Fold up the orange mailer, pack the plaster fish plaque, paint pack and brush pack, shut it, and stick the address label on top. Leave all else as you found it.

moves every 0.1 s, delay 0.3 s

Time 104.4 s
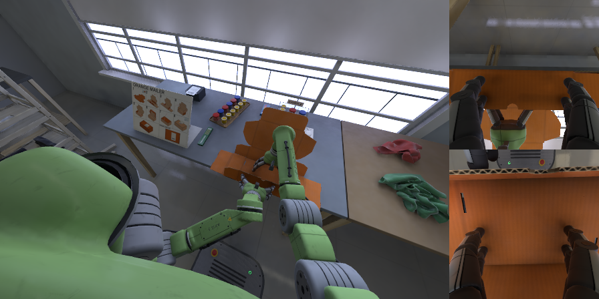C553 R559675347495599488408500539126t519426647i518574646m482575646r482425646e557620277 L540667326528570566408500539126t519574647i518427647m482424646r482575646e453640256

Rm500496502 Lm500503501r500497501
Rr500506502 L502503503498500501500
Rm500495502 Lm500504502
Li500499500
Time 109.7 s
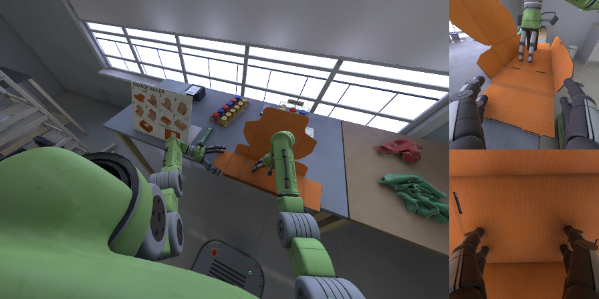C553 R559675345500600501408500539126t519426647i518574646m482573647r482427647e555625269 L496669361594530485485500401126t518575647i518426646m482427647r482574647e453620301

Rm500501499 L501500499
Ri500498501 L502500499
Rr500501500 L502500500
Rr500500499
hold
Rm500502500
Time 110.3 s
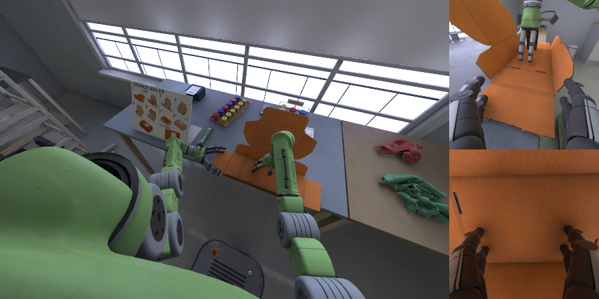C553 R559675346501600501408500539126t519426647i518574646m482573647r482427647e555625269 L496670361594531485484500401126t518575647i518426646m482427647r482574647e453620301

Lt500501499i500498499m500498499r500502499
Rr500500501 Lt500508495i500491495m500490495r500509495
Rm500501499r500499501 Lt500518488i500481489m500481489r500519489
Lt500523484i500476485m500476485r500524485
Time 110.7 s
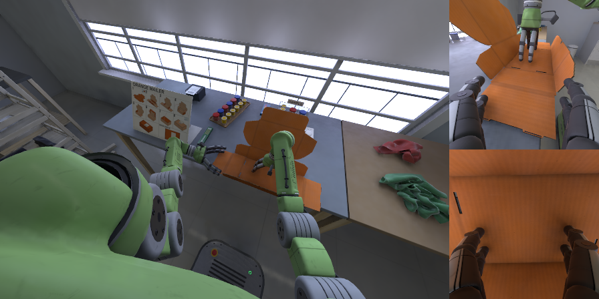C553 R559675345500600501408500539126t519426646i518574647m482574647r482427646e555625269 L496670361594531485484500401126t518575647i518426646m482426647r482574647e453620301

R501507496 Lt500519485i500480486m500480486r500520486
Lt500509492
Li500495496r500505496
Rt499502501r500499499
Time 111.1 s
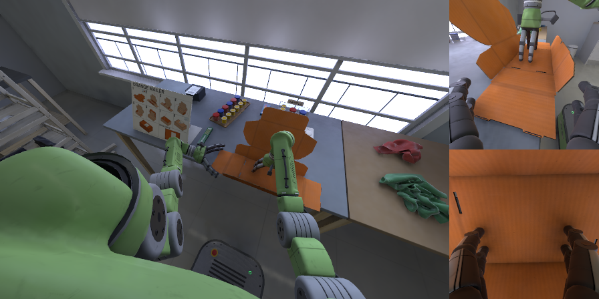C553 R559675346500600501408500539126t519426646i518574647m482574646r482426647e555625269 L496670361594531485484500401126t518596632i518405634m482405635r482595634e453620301

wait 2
Rr500499499
hold
Rt500501501m500500501 L504500498
L515503496
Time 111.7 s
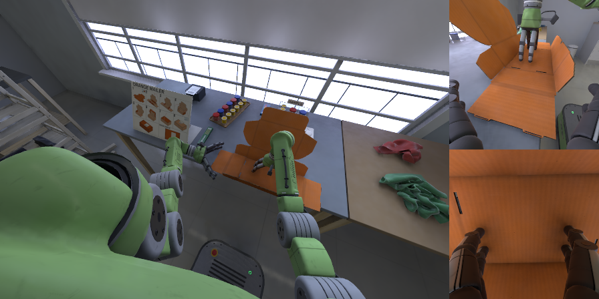C553 R559675345500600500408500539126t518426647i518574646m482575646r482426647e555625269 L496670361594531485484500401126t518601627i518397628m482398629r482603628e453620301

Ri500497501m500499501 L527505494
Rt501502500 L532503493
Rm500499500 L531501497
L526500512500500500500
L522499525
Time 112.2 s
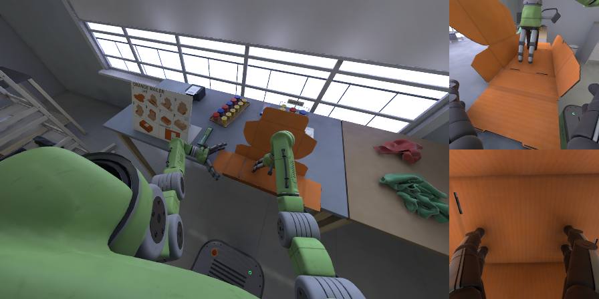C553 R559675345500600500408500539126t518426647i518574647m482575647r482426646e555625269 L502671360594531485484500401126t518601627i518397628m482398629r482603628e456622299

L523499528500500500500
Rm500498500r500500501 L528500522
L533499513
L532499506
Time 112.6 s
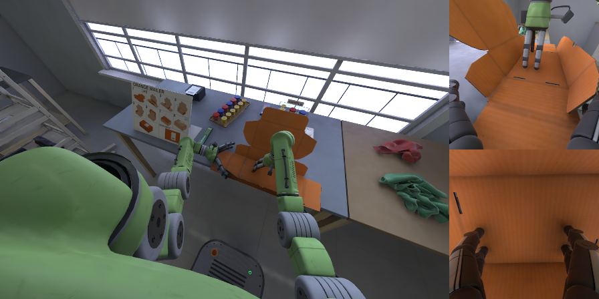C553 R559675346500600501408500539126t519426646i518574646m482575646r482426646e555625269 L513671364594531484484500401126t518602627i518397628m482397629r482603628e459622304

Rt500503502m500499501r500501501 L520499501t501499500
L504500497500501500500
L489500487500507499500
Rr500502500 L481500476500513499500
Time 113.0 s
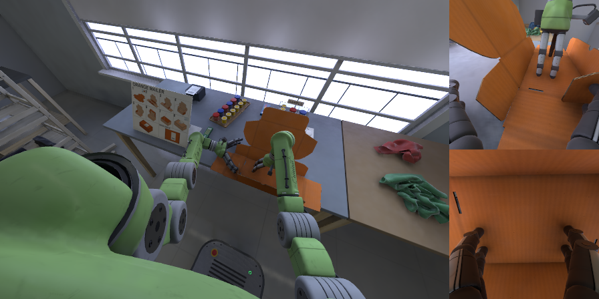C553 R559675345500600501408500539126t519425646i518574646m482574646r482425647e555625269 L525671371594530484483500401126t518602627i518397628m482397629r482603628e464620310

Rt500503501 L480500467500514499500
L483499462499511499500
L488502456498509499500i500502501
Rm500498501 L495503453498507498500i500503502
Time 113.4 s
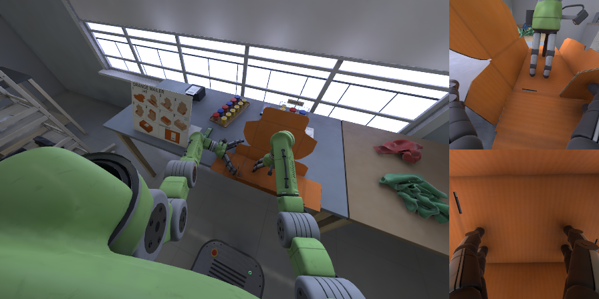C553 R559675345501600500408500539126t519426647i518574646m482574646r482425647e555625269 L522671366592530475474500403126t519600627i518397628m482397629r482603628e463619312

L505500456499504498500t499501500
L510500462499502498500
Rr500502501 L509500477
L502500497i500499499
